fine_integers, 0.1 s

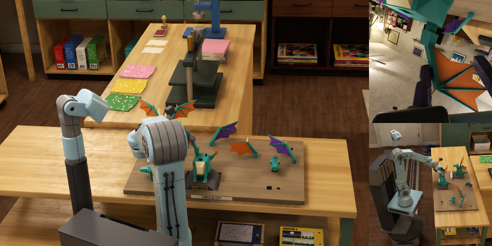R 434 149 164, 89 -31 -33, 11 86 -50, 54. Base. Camera -963 -657 1073, 76 45 -47, 49 -87 -4
43354,14942,16436,-2213,19423,-6033,5423,0,0,0

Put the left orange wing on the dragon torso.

43354,14941,16137,-2217,19428,-6027,4449,4,-10,-3
